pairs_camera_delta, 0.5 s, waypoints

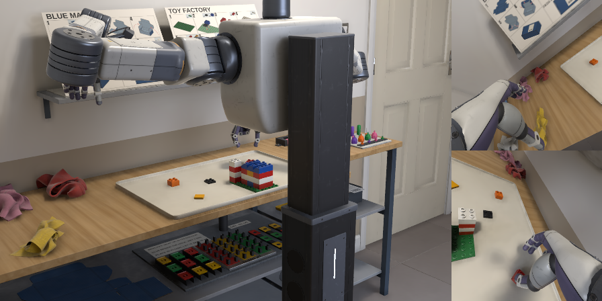R 81 -26 2136, 3 96 26, -99 0 12, 51, tips 15 14 124, 24 80 125, 6 80 125, -10 41 65, -22 40 58. L -368 -143 1514, 2 96 27, 59 20 -78, 96, tips 15 12 123, 21 -106 124, 4 -106 125, -13 -107 122, -28 -104 102. Base. Camera 658, -3 -96 -27

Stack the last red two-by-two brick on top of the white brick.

R: position x=+14 y=+43 z=+56 rotation rx=+0.9 ry=+12.9 rz=+3.8 grip=-1 thumb thumb_x=+0 thumb_y=+0 thumb_z=+0 index index_x=+0 index_y=+0 index_z=+0 middle middle_x=+0 middle_y=+0 middle_z=+0 ring ring_x=+0 ring_y=-1 ring_z=+1 little little_x=+1 little_y=-1 little_z=+2 | L: position x=+0 y=+0 z=+0 rotation rx=-0.1 ry=+0.0 rz=+0.0 | base forward=+0 left=+0 turn_left=+0.0
